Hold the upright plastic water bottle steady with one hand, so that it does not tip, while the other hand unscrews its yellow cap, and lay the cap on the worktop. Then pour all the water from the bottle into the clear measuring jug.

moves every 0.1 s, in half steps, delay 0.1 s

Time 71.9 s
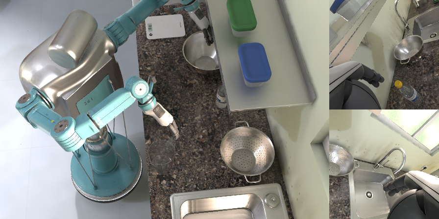C560 R496835419500600500578500437096t515488623i524605624m506606625e416801395 L534838534500600500422500563096t515512623i521394624m504394625e489838595

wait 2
Ri501500500
Ri502500500m501500500
Rm502500500
Rm502500500
hold
Ri501500500
hold
Ri500498501 Lm500501500
Rt500505501i500491501m500494500 L500504500t500499500i500501500
R499502503t500511501i500486501m500488500 L498508501497498499500t500492502i500505501m500503500
R499504506500502500500t500511501i500488500m500488500 L496518500492494498500t500498501i500502501
R497506507500504500500t500513500i500490500m500488500 L494530502487490499500t500499501i500501501m500503500
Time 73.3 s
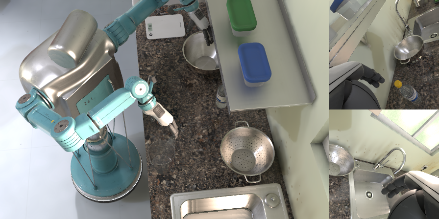C560 R496835420500600500578500437085t515496624i524594626m506598625e416801395 L534839534500600499422501562096t515508624i521398625m504396625e488839596

R497508509500504500500t500512500i500489500m500488500 L492542503483486499500
R496510512500504500500t500512500i500491500m500488500 L492550503479482497500m500501500
R495512515500506500500t500505500i500496500m500495500 L494556499475482497500
R495512518500508500500t500504500i500498500m500495500 L502556496470480498500
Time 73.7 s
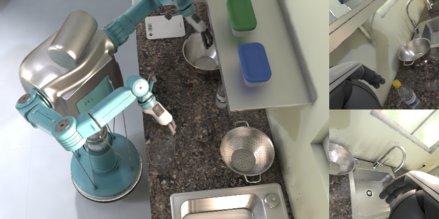C560 R495837422500600500575500434058t515510624i524582626m506583625e417801396 L532849533503599486415510552095t515509624i521399626m504398625e481848599

R496516519500508500500t500501500m500499500 L510552494467480497500
R494518520500508500500t500510499i500494499m500495499 L515548490466480498500e447550506
R492520524500510500500t500501500i500499500m500499500 L523542488467482500500e458542501
R491522527500512500500t500510499i500495499m500494499 L531538485467484500500e467536497
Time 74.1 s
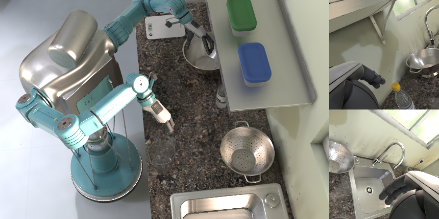C560 R494841426500600500571500430049t515515624i524578625m506580625e419801397 L535859531508593463409522536094t515508624i521399626m504398625e470860601

R491524527500512500500t500497500i500502500m500501500 L534534483466484498500e472536494
R492524529501512502500i500502500 L534534483464482499500e476536492
R492524529501512502500 L534534483464482499500
R492524529500512500500 L536534482464482499500
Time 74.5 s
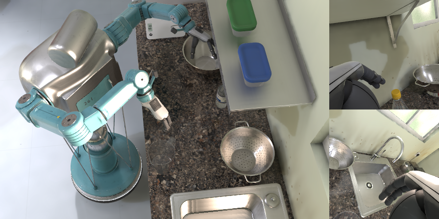C560 R492846432500600500565500424050t515515624i524579625m506580625e422802401 L542866526513581443406529518095t515508624i521399626m504398625e464867600

R491524530500512500500 L534534483466482498500
R491524530500514500500 L531534482467482500500
R491524530500514500500 L528534484467482500500
R492524529500512500500 L524534485468478499500
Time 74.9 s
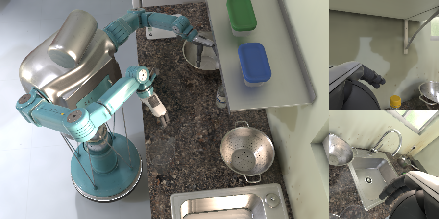C560 R490851438500600500557500418052t515513624i524580625m506580625e425803405 L550872522522564427405531498095t515509624i521399626m504398625e461877596

R492524529500512500500 L516534488470476498500
R490522528500512500500 L510532486473474498500
R490522528500512500500 L507532488474472500500
R491524530500512500500 L502532489474472500500
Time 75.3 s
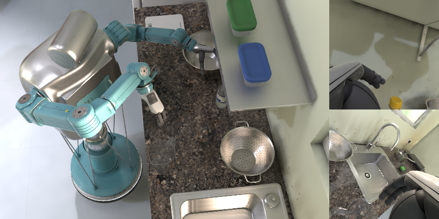C560 R488856444501600500549500413052t515513624i524580625m506580625e429804409 L554879519536547420408529475095t515509624i521399626m504398625e455891585

R492524529500512500500 L501532490476470499500
R492524529500512500500 L501532490476470499500
R490522525501512502500 L501532487476470499500e455542396
R492520524501510502500 L501534487474470500500e456530395
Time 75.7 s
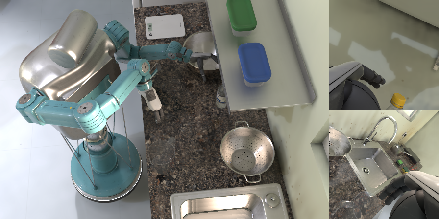C560 R486861450500600500542500409052t515513624i524580625m506580625e432806415 L554885517554532422416523451095t515509624i521399626m504398625e446906563

R494518523500510500500 L501532490474470500500
R494516520500508500500 L501530490478474500500e466514391
R497512514500506500500 L500518493487482501500e481504448
R499506506 Le498500516
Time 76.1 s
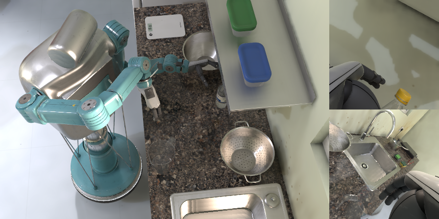C560 R485864455500600500535500406052t515513624i524580625m506580625e434808419 L555891515569519430427513433095t515509624i521399626m504398625e437910541

Le507496555
L500500500e512492566
Le514488567
Le516486566
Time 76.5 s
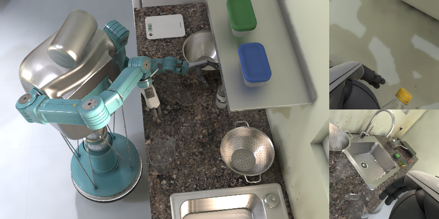C560 R485865455500600500534500406052t515513624i524580625m506580625e435808420 L555891515570519431429512431095t515509624i521399626m504398625e438910548

Le520482568
Le524478568
Le527474568
Le533468569
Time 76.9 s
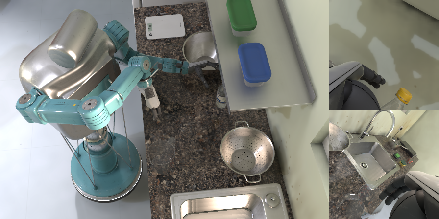C560 R485865455500600500535500406052t515513624i524580625m506580625e435808420 L555891515570519431428512431095t515509624i521399626m504398625e442906561

Le538462571
R499500503 L500504500497498499500e535468554
R497504507500502500500 L502516496488486500500e506504491
R497508509500504500500 L502524492481476500500e480538432
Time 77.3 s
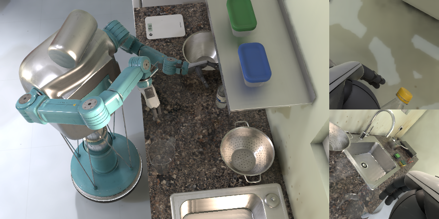C560 R485865456500600500534500406052t515513624i524580625m506580625e435808420 L555892515571518432430511430095t515509624i521399626m504398625e449899575

R497510509500504500500 L500522486480476499500e474542419
R498508508500504500500 L500518488486484500500e481528436
R500504507 L501512494491490501500e487516458
R499504506500502500500 L502506499493494500500e492508477
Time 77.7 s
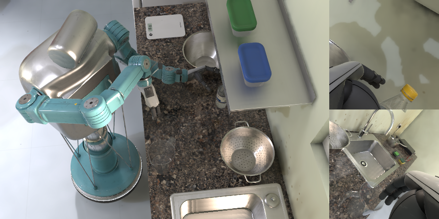C560 R484866458500600500532500405052t515513624i524580625m506580625e436809422 L556896513580510441441502419095t515509624i521399626m504398625e445906561

R498502501 L500504500497496499500
hold
L500500500
hold
Lt500499500i500497499m500501500
L503504498t500496500i500501499m500504500
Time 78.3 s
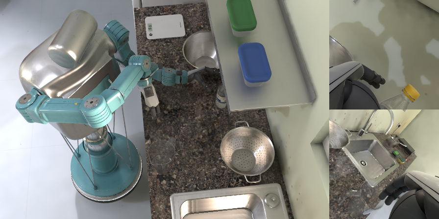C560 R484867458500600500531500405052t515513624i524580625m506580625e436810422 L556896513582509443443500418095t515509624i521399626m504398625e444907558

L507508496
L515518490
L525528487i500498499
L535538480i500497498
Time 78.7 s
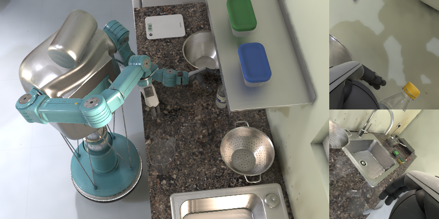C560 R484867458500600500531500405052t515513624i524580625m506580625e436810422 L558898512582509443443500418087t515505624i521404627m504401625e445908556

L540544474i500494498e528508463
L541546471i500494498e533506462
L539540472
L536530475
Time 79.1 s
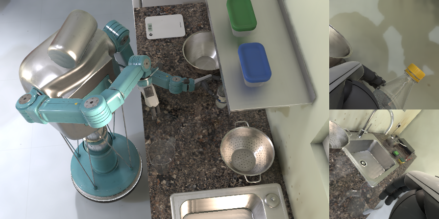C560 R484867458500600500531500405052t515513624i524580625m506580625e436810422 L566907507582509443443500418087t515505624i521404627m504402625e450909549

L529520479i501495497
L519512485i501494497
L512506492
L507504496i500500498
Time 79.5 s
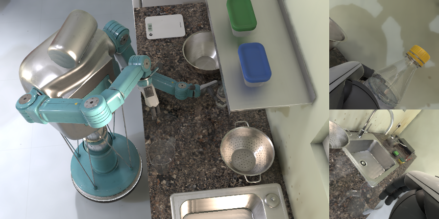C560 R484867458500600500531500405052t515513624i524580625m506580625e436810422 L572911503582509443443500418089t515505624i521400625m504402625e455910542

Li500503499
Li500503500
Li500502501
L500500500i500503501
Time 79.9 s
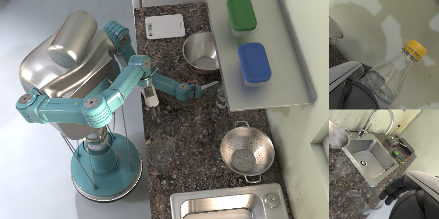C560 R484867458500600500531500405052t515513624i524580625m506580625e436810422 L573912502582509443443500418088t515504624i521400623m504402625e456910542

Lt500495500i500507501m500503500
L502500499t500493500i500506501m500505500
L503502498t500493500m500505500
L503502498t500493500m500505500
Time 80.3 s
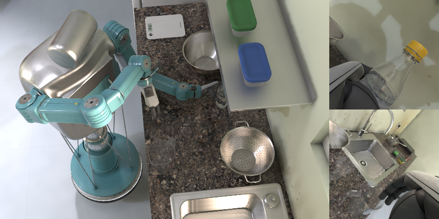C560 R484867458500600500531500405052t515513624i524580625m506580625e436810422 L573912502582509443443500418080t515500624i521406625m504404625e456909542

L503502498t500494500m500505500
Lt500494500m500505500
Lt500494500m500505500
Lt500495500m500505500
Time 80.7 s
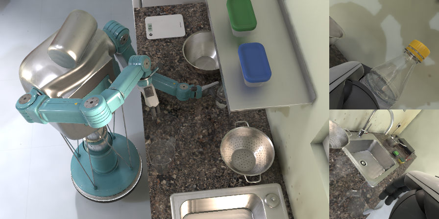C560 R484867458500600500531500405052t515513624i524580625m506580625e436810422 L574912502582509443443500418069t515493624i521407625m504410625e457909541

Lt500495500m500505500
Lt500496500m500505500
Lt500496500m500505500
Lt500497500m500505500
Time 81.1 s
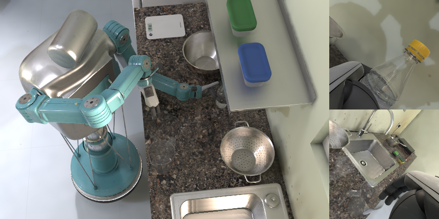C560 R484867458500600500531500405052t515513624i524580625m506580625e436810422 L574912502582509443443500418060t515487624i521407625m504416625e457909541

Lt500497500m500505500
Lt500497500m500505500
Lm500505500
Lt500497500m500505500
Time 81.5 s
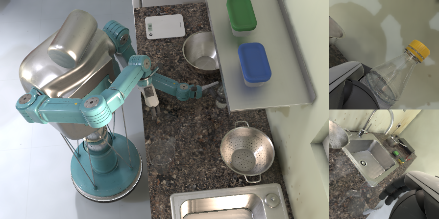C560 R484867458500600500531500405052t515513624i524580625m506580625e436810422 L574912502582509443443500418054t516483624i521407625m504423625e457909541

Lm500505500
Lt500498500m500505500
Lt500498500m500505500
Lt500498500m500505500
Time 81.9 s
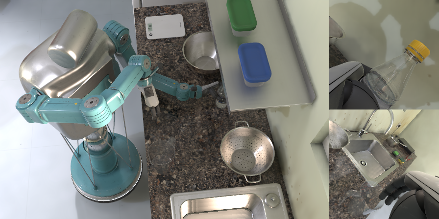C560 R484867458500600500531500405052t515513624i524580625m506580625e436810422 L574912502582509443443500418048t516481624i521407625m504429625e457909541

Lt500497500m500499500
hold
Lt500498500
Lt500498500
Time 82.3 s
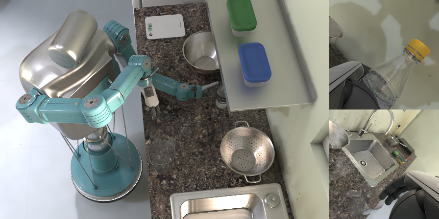C560 R484867458500600500531500405052t515513624i524580625m506580625e436810422 L574912502582509443443500418045t516478624i521407625m504430625e457909541

Lt500498500
Lt500498500
Lt499498500
Lt499498500
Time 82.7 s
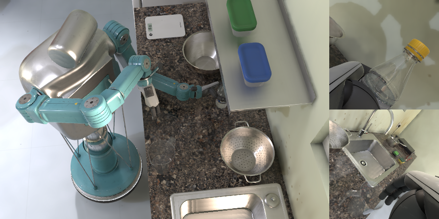C560 R484867458500600500531500405052t515513624i524580625m506580625e436810422 L574912502582509443443500418043t516476624i521407625m504429625e457909541

hold
Lt500498500
Lt501497499i500506501m500502499
Lt501488497i499513501m500505499
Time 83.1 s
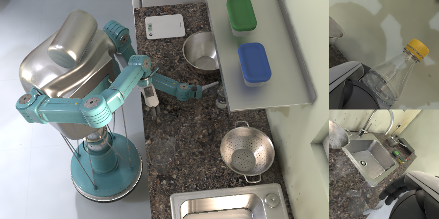C560 R484867458500600500531500405052t515513624i524580625m506580625e436810422 L574912502582509443443500418041t515475624i521407625m504429625e457909541

Lt502479493i499518500m500508497
Lt502480494m500507498
Lt502480494i500511499m500508498
Lt501482495i500507500
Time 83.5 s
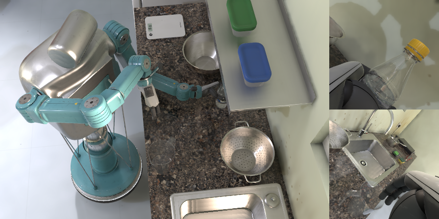C560 R484867458500600500531500405052t515513624i524580625m506580625e436810422 L574912502582509443443500418028t516469622i521419625m504433624e457909541

hold
Lt501483495
hold
hold
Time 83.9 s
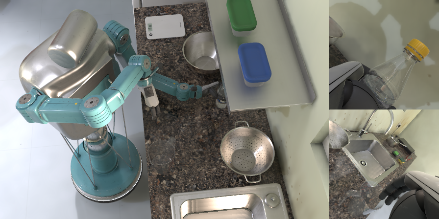C560 R484867458500600500531500405052t515513624i524580625m506580625e436810422 L574912502582509443443500418027t516469622i521420625m504433624e457909541

hold
hold
hold
L499494498
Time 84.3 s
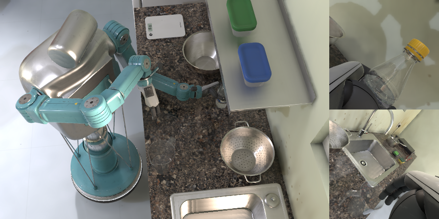C560 R484867458500600500531500405052t515513624i524580625m506580625e436810422 L574912502582509443443500418027t516469622i521420625m504433624e457909541

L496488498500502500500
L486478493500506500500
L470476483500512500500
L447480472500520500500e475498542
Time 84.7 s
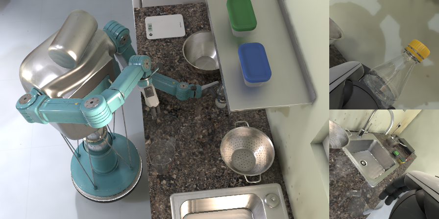C560 R484867458500600500531500405052t515513624i524580625m506580625e436810422 L572910501581509441441500419026t514468622i521420625m504434624e456909542

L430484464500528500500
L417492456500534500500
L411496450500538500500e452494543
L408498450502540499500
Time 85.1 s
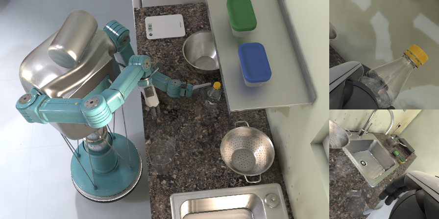C560 R484867458500600500531500405052t515513624i524580625m506580625e436810422 L558907493568508428427500431025t514468622i521420625m504436623e449909552

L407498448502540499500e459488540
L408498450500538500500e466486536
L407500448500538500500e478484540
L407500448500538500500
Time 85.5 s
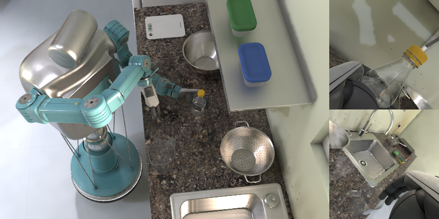C560 R484867458500600500531500405052t515513624i524580625m506580625e436810422 L538907482546508412411500454025t514468622i521420625m504436623e440907559

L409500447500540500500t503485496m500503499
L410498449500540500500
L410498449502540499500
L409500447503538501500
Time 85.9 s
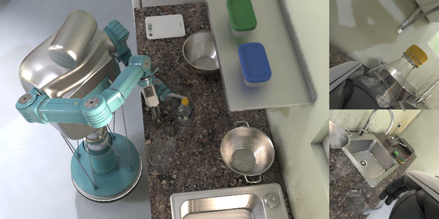C560 R484867458500600500531500405052t515513624i524580625m506580625e436810422 L518907470520508402402500480025t515468622i521420625m504436623e438904567

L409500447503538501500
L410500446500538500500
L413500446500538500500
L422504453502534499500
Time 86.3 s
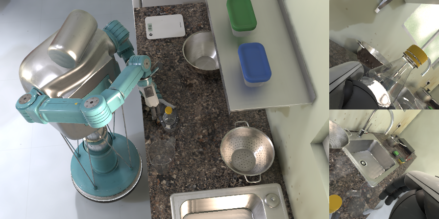C560 R484867458500600500531500405052t515513624i524580625m506580625e436810422 L497907459493508401400500507025t515468622i521420625m504437623e443902571

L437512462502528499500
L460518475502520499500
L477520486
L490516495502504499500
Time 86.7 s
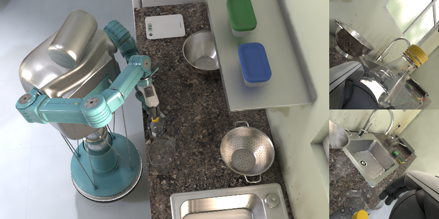C560 R484867458500600500531500405052t515513624i524580625m506580625e436810422 L483909450473508404404500527025t515468622i521420625m504437623e449902570

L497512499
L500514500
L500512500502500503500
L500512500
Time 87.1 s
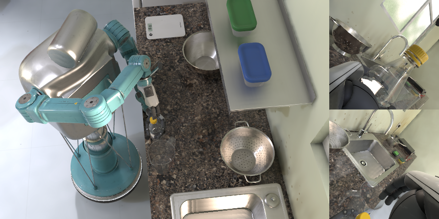C560 R484867458500600500531500405052t515513624i524580625m506580625e436810422 L482910450471509405404502529025t516468622i521420625m504436623e449902570

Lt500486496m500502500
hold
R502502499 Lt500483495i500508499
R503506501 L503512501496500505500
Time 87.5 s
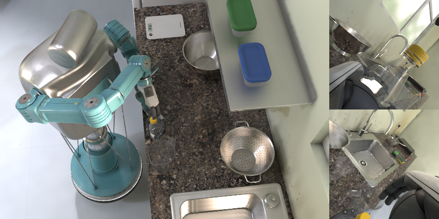C560 R484867458500600500531500405052t515513624i524580625m506580625e436810422 L482911450471510405404501530025t516468622i521420625m505436624e450902570

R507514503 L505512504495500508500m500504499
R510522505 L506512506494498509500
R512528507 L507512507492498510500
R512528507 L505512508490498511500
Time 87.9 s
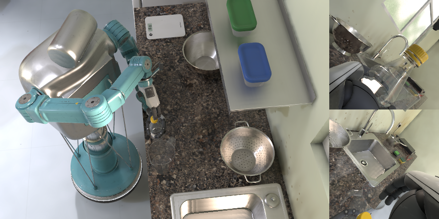C560 R485870459500600500531500405052t515513624i524580625m506580625e437811423 L482910450470506405405500530023t516467622i522422624m505436624e448902570

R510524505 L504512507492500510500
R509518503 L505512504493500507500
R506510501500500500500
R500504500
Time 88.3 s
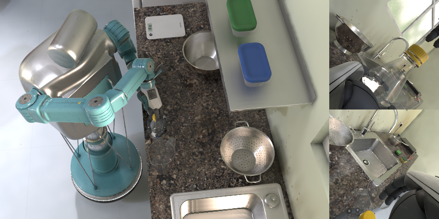C560 R487875460500600500531500405052t515513624i524580625m506580625e438814425 L483910452470500405405498530023t516468622i522422624m505436624e445902569

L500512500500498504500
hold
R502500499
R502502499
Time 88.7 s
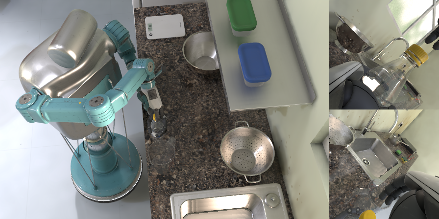C560 R487875460500600500531500405052t515513624i524580625m506580625e439814426 L483910452470500405405497530023t516468622i522422624m505436624e445902569

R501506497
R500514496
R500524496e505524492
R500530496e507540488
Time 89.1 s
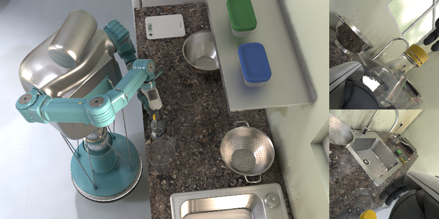C560 R487877460500600500531500405052t515513624i524580625m506580625e439815425 L483910452470499405405497530023t516468622i522422624m505436624e445902569

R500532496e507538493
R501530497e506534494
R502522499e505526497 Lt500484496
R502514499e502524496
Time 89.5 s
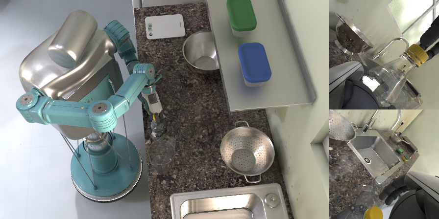C560 R487883459500600500531500405052t515513624i524580625m506580625e440823424 L483910452470499405405497530023t516468622i522422624m505436624e445902569

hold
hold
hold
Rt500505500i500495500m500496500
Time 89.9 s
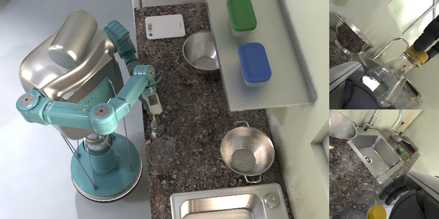C560 R488885459500600500531500405052t515513624i524580625m506580625e440826423 L483910452470499405405497530024t516468623i522422624m505436624e445903570

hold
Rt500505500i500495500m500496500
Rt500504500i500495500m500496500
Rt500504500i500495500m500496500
